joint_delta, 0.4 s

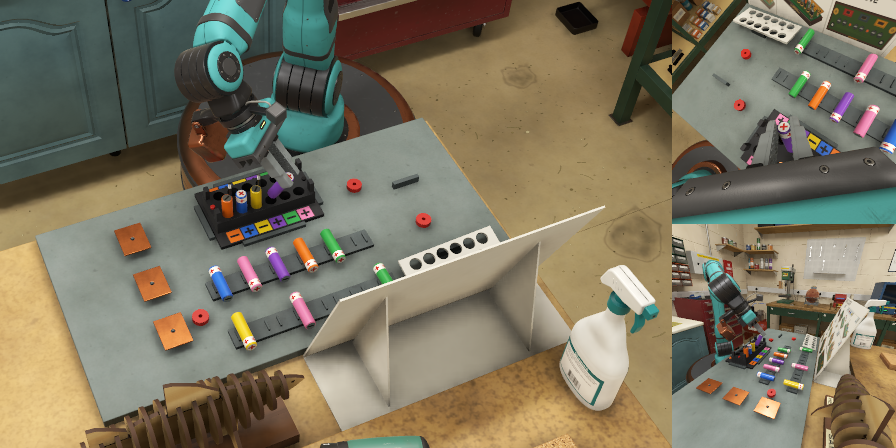R joints 31 -1 103 37 78 87, 638 -190 127, 33 48 -81, 82 -58 -1, 18. Base. Camera 1774 -478 1411, -61 20 -77, 26 96 5

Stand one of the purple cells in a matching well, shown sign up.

R502504518490481486498 B500500500
